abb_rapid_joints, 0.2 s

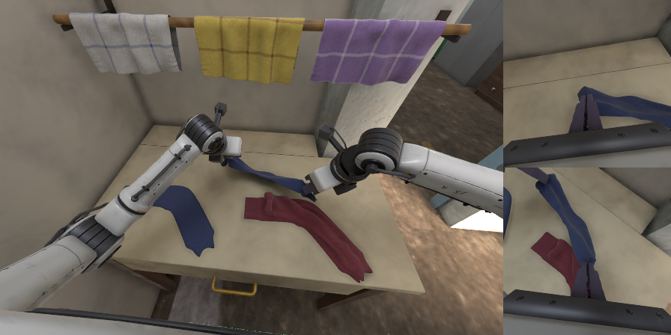R joints 67 45 -77 115 -120 75 37, 483 -129 878, 32 20 -92, 53 -85 0, 4. L joints 38 18 -39 98 17 -89 39, 600 136 876, 57 -1 -82, -1 -100 0, 3. Torso joints 372. Base. Head 6 49. Camera 148 8 1338, 66 7 -75, 10 -100 0
T_ROB_R: MoveAbsJ [66.7,45.5,-77.4,114.6,-119.7,74.6,36.7], vmax, fine, tool0;
T_ROB_R: g_MoveTo 3.5;
T_ROB_L: MoveAbsJ [38.4,18.1,-39.1,98.4,16.6,-89.3,39.2], vmax, fine, tool0;
T_ROB_L: g_MoveTo 3.0;
Set_torso [372.0];
Set_base [0.0,0.0,0.0];
Set_head [5.7,48.7];

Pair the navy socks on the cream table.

T_ROB_R: MoveAbsJ [67.4,39.9,-79.6,116.1,-123.6,76.3,43.9], vmax, fine, tool0;
T_ROB_R: g_MoveTo 0.2;
T_ROB_L: MoveAbsJ [35.5,23.8,-35.6,103.1,19.9,-89.1,37.2], vmax, fine, tool0;
T_ROB_L: g_MoveTo 0.0;
Set_torso [371.0];
